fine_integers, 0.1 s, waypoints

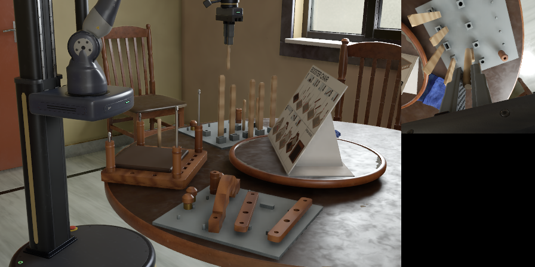R 513 255 357, 0 0 -100, -81 58 0, 11. Base. Camera 1184 -1517 535, -39 88 -27, 91 40 1
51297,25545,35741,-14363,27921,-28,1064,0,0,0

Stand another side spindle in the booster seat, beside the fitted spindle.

50700,19358,37691,-14444,27872,-17,0,14,77,11
